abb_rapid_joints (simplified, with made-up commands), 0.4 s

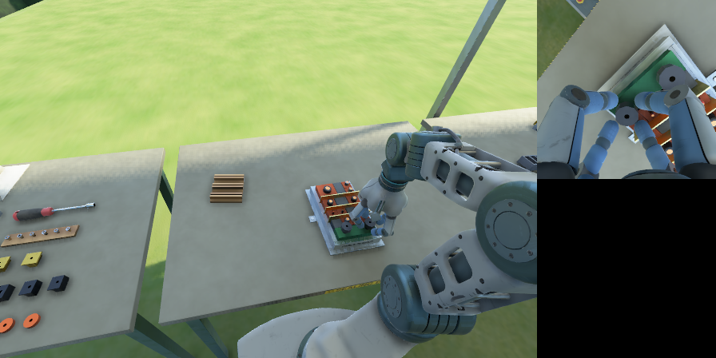R joints 71 -58 -14 134 0 60 -13, 346 -213 79, 0 0 -100, 100 0 0, 38, tips 0 -28 158, 28 0 157, 0 29 158, -28 0 157. Torso joints 528. Base. Camera 19 147 652, 69 -14 -71, -20 -98 0
MoveAbsJ [71.1,-57.6,-13.7,133.8,-0.1,59.9,-13.3], v10, fine, tool0;
g_MoveTo 37.7;
Set_thumb [0.0,-28.2,157.7];
Set_index [28.0,0.0,157.0];
Set_middle [0.0,28.5,157.7];
Set_ring [-28.4,0.0,157.4];
Set_torso [527.8];
Set_base [0.0,0.0,0.0];

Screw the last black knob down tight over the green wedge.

MoveAbsJ [70.9,-57.3,-13.9,133.9,0.0,60.0,-11.7], v10, fine, tool0;
g_MoveTo 26.0;
Set_thumb [0.0,-22.2,157.7];
Set_index [24.0,0.0,158.0];
Set_middle [0.0,22.5,157.7];
Set_ring [-23.4,0.0,157.4];
